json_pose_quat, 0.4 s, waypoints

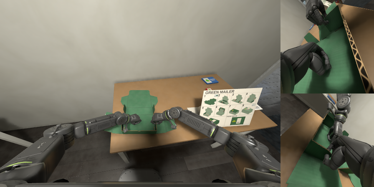R 441 -109 47, 1 8 -100, 16 98 9, 0, tips 13 30 89, 17 41 91, 5 38 52, -9 35 48, -18 35 42. L 466 23 -2, 6 -13 -99, -42 90 -14, 0, tips 14 -34 88, 16 -42 90, 5 -38 53, -9 -36 47, -18 -35 43. Base. Head 0 47. Camera 129 0 710, 68 0 -73, 0 -100 0
{"right": {"position": [0.441, -0.109, 0.047], "rotation": [0.002, 0.081, 0.996, 0.043], "gripper": 0.000, "thumb": [0.013, 0.030, 0.089], "index": [0.017, 0.041, 0.091], "middle": [0.005, 0.038, 0.052], "ring": [-0.009, 0.035, 0.048], "little": [-0.018, 0.035, 0.042]}, "left": {"position": [0.466, 0.023, -0.002], "rotation": [0.017, -0.216, 0.974, -0.068], "gripper": 0.000, "thumb": [0.014, -0.034, 0.088], "index": [0.016, -0.042, 0.090], "middle": [0.005, -0.038, 0.053], "ring": [-0.009, -0.036, 0.047], "little": [-0.018, -0.035, 0.043]}, "base": [0.000, 0.000, 0.000], "head": [0.001, 0.820]}

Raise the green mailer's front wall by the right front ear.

{"right": {"position": [0.452, -0.110, 0.060], "rotation": [0.011, 0.090, 0.995, 0.043], "thumb": [0.013, 0.029, 0.090], "index": [0.017, 0.042, 0.091], "little": [-0.018, 0.035, 0.043]}, "left": {"position": [0.464, 0.024, -0.011], "rotation": [0.016, -0.216, 0.974, -0.069], "thumb": [0.018, -0.051, 0.077], "index": [0.020, -0.026, 0.077], "ring": [-0.009, -0.036, 0.046]}}
